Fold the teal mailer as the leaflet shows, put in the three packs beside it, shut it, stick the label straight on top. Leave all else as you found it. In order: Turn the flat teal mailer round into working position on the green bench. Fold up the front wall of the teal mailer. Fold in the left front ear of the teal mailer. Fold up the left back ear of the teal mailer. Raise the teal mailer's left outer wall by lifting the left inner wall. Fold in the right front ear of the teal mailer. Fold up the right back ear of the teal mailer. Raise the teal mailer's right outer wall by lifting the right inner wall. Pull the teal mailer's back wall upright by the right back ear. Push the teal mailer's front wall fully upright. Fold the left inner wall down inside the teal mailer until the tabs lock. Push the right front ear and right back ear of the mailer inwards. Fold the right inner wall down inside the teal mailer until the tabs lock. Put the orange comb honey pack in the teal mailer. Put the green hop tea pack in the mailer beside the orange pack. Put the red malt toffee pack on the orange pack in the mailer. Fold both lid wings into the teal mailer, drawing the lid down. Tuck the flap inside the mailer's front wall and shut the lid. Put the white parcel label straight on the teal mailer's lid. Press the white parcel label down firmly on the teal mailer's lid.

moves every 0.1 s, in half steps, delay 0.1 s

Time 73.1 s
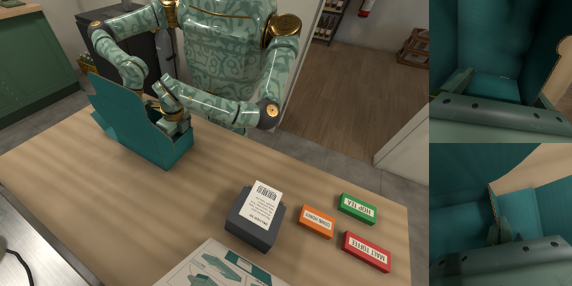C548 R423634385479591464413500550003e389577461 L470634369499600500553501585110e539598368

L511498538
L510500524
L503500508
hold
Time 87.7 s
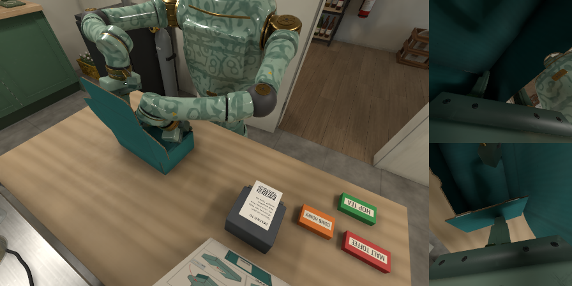C548 R428611382489598482443479420000e393564452 L480634378534587537510457590047e532582364

R524526458490500508500
R523532462492500507500
R519538468496498506500
R515544476498494505500
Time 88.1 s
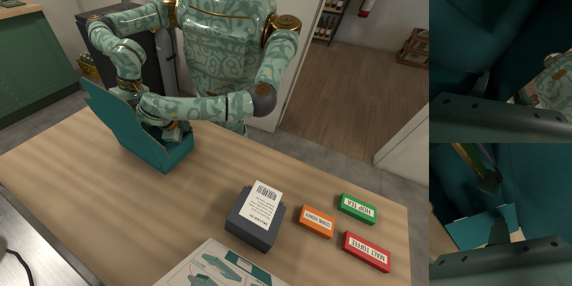C548 R434617374482596477445471422000e399567445 L480634378534587537510457590047e532582364

R503546490501486508500
R492550503506480511500
R486550509511478513500
R484544510513478513500
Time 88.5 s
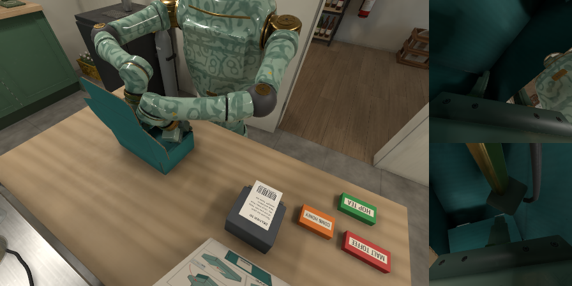C548 R434627372478595477456470415000e402573443 L480634378534587537510457590047e532582364

R482532508510484509500
R478520510505492507500
R477510512503496503500
R474506515
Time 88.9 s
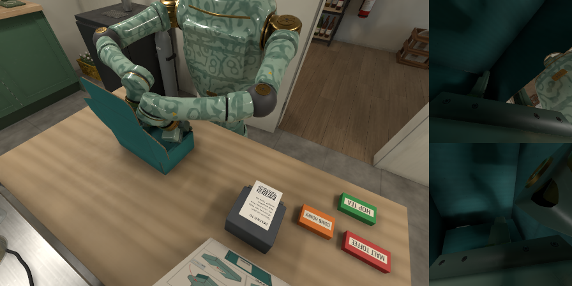C548 R430633375474595480468472410000e401577443 L480634378533587537510457590047e532582364

R472502516501502502500
R474502515501502504500
R478506510500502506500
R484512503498502507500
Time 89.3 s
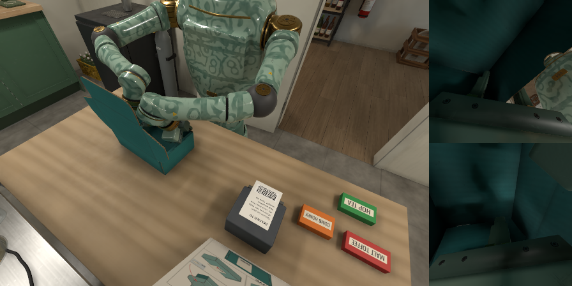C548 R427634377474595480468472409000e398577447 L480634378533587537511457590047e532582364

R489516499498502507500
R493520498496502508500
R495522498492502507500
R498526494487502505500
